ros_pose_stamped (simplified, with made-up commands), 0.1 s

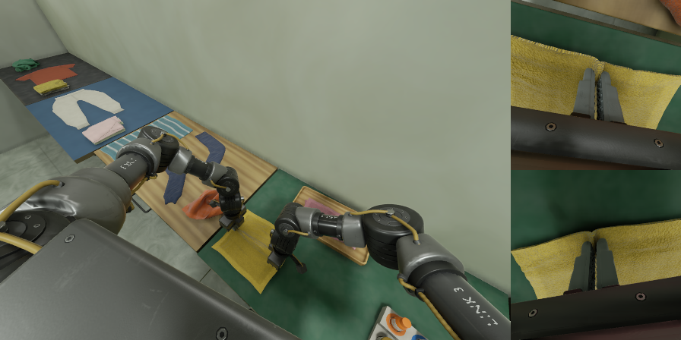R 378 51 30, 0 0 -100, -98 22 0, 4. L 428 269 30, 0 0 -100, 97 -23 0, 5. Base. Head 25 48. Camera 122 33 816, 61 28 -75, 42 -91 0
right_pose: {position: {x: 0.3779, y: 0.0507, z: 0.0304}, orientation: {x: -0.625, y: 0.781, z: 0.000, w: 0.000}}
right_gripper: {position: 0.0045}
left_pose: {position: {x: 0.4279, y: 0.2685, z: 0.0300}, orientation: {x: 0.784, y: 0.621, z: 0.000, w: 0.001}}
left_gripper: {position: 0.0050}
base: {forward: 0.0000, left: 0.0000, turn_left: 0.000}
head: {pan: 0.429, tilt: 0.841}

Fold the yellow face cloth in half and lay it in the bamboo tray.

right_pose: {position: {x: 0.3771, y: 0.0504, z: 0.0372}, orientation: {x: -0.625, y: 0.780, z: 0.001, w: 0.000}}
right_gripper: {position: 0.0058}
left_pose: {position: {x: 0.4281, y: 0.2686, z: 0.0368}, orientation: {x: 0.784, y: 0.621, z: 0.000, w: 0.001}}
left_gripper: {position: 0.0055}
